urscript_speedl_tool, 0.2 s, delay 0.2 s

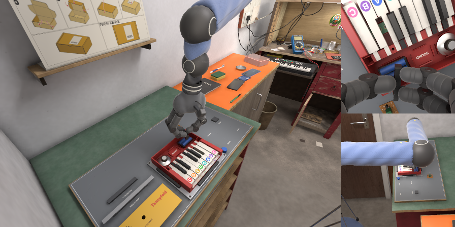R 34 443 462, -11 99 -3, -94 -11 -33, 3, tips 0 -15 159, 15 11 160, -15 11 160. Camera 524, -3 60 80, 100 4 0

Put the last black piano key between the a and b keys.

speedl(in_tool([0.096, 0.003, 0.027, 0.00, 0.07, -0.63]), a=5)
rq_move(255)
set_thumb([0.000, 0.000, 0.000])
set_index([0.000, 0.000, 0.000])
set_middle([0.000, 0.000, 0.000])
